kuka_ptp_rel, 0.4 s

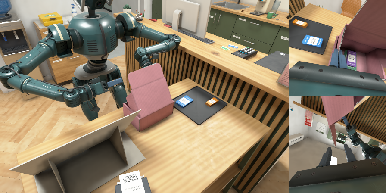R joints 78 57 -87 97 -2 51 46, 472 -97 253, 0 100 0, -82 0 -58, 39. L joints 71 46 -84 133 -159 91 89, 478 151 139, 81 5 -59, 9 -100 3, 2. Torso joints 399. Base. Camera 1109 -414 728, -63 47 -62, 58 81 2

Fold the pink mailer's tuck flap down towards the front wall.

R: PTP_REL {A1 0.09, A2 -2.78, A3 0.06, A4 -0.43, A5 -0.31, A6 -2.34, A7 0.35}
L: PTP_REL {A1 -0.02, A2 0.09, A3 0.01, A4 -0.02, A5 0.00, A6 -0.12, A7 -0.01}
L: GRIP(0.4)
